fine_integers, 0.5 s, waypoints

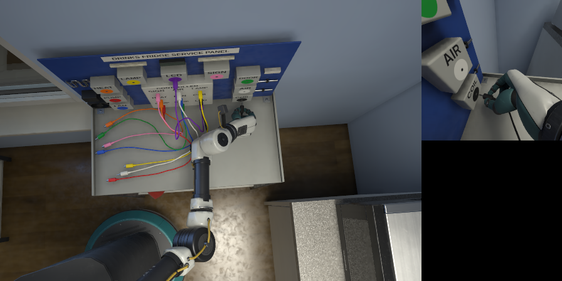R 455 -702 88, 64 -18 -75, -32 -95 -5, 2, tips 17 34 124, 16 57 126, 7 45 64, -10 43 57, -22 41 52. Base. Camera 185 -498 1270, 17 -5 -98, -30 -95 0
45472,-70240,8766,28313,-4954,10856,231,1684,3387,12425,1585,5742,12554,678,4494,6399,-1033,4276,5715,-2152,4106,5208,0,0,0

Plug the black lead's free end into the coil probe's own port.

45735,-70435,9113,28718,-4655,10351,0,1689,4116,12215,1695,5063,12336,670,4492,6371,-1045,4292,5708,-2105,4099,5216,7,2,1
